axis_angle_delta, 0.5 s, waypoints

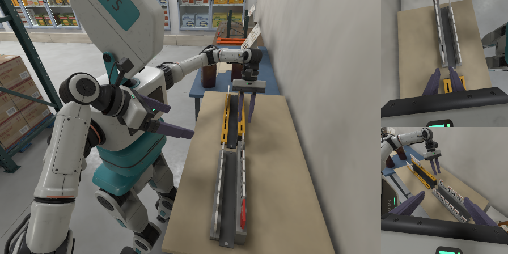R 310 -67 384, 40 68 -61, 85 -53 -2, 128. L 431 278 196, 11 -38 -92, -96 -29 0, 30. Base. Camera 575 -461 734, -38 68 -62, 89 46 -3

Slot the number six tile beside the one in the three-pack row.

right position: 0.0 0.0 0.0
left position: 5.5 -18.2 0.6; rotation: -0.88 -0.45 -0.11 1.0
base: 0.0 0.0 0.0
